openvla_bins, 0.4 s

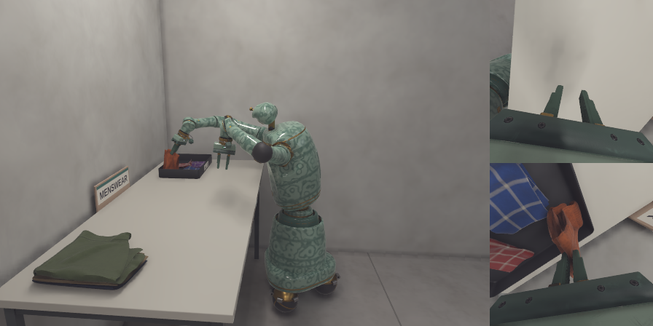R -454 -64 2279, -51 84 17, -34 -2 -94, 8. L -115 18 1853, -13 96 25, -99 -13 -2, 32. Base. Camera 1436, 0 -97 -25

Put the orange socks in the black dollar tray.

129 141 151 119 127 129 17 128 128 128 128 128 128 75 128 128 128
